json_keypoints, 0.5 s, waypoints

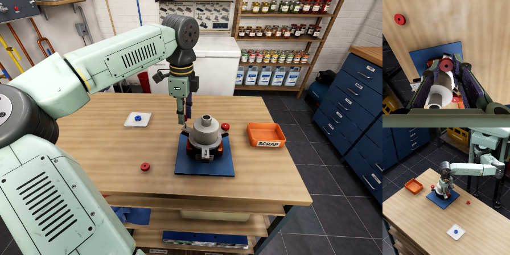R 690 -85 136, 0 0 -100, 89 -45 0, 26. Base. Camera 239 -18 474, 75 -16 -65, -21 -98 0
{"arm": {"points": [690.0, -85.4, 256.0, 669.7, -75.1, 136.0, 710.5, -95.5, 136.0]}, "base": [0.0, 0.0, 0.000]}

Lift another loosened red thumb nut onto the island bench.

{"arm": {"points": [713.4, -21.5, 250.2, 708.7, -3.5, 130.2, 718.3, -38.9, 130.2]}, "base": [-0.3, 0.0, 0.000]}
